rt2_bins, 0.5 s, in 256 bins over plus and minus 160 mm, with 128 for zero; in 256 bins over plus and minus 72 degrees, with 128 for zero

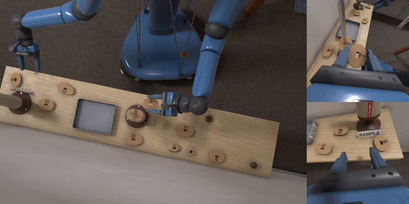R 260 -659 72, 76 -10 -64, -13 -99 0, 65. L 465 -91 211, -10 -80 -59, -99 12 1, 49. Base. Camera 559 -84 1389, -9 0 -100, 4 100 0

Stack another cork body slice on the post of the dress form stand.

0 128 128 128 128 128 128 79 128 128 128 128 128 128 168 110 65 134
